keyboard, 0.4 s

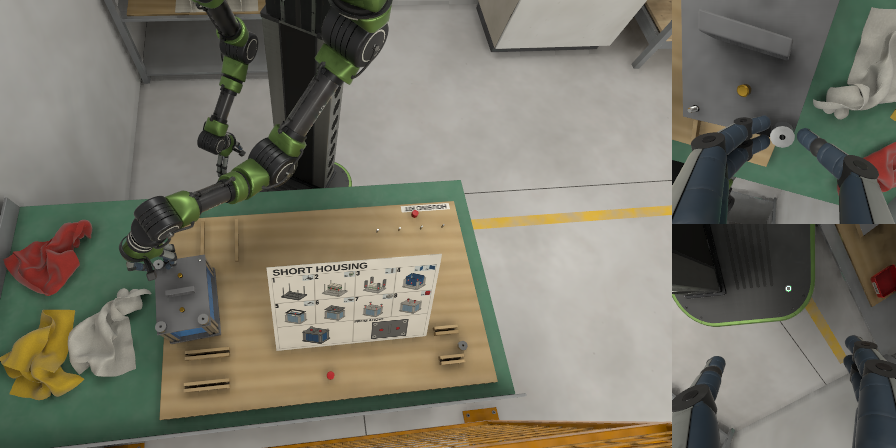R -330 1527 960, 0 100 0, -41 0 -91, 126, tips 0 -75 146, 12 74 147, -12 74 147. L -385 1069 356, 0 100 0, -93 0 -37, 29, tips 0 23 146, 12 -23 147, -12 -22 146. Base. Camera 2075, 6 91 41, 100 -7 0

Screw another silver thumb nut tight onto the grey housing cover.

L> x15 thumb 0 -8 0 index 0 10 0 middle 0 6 0
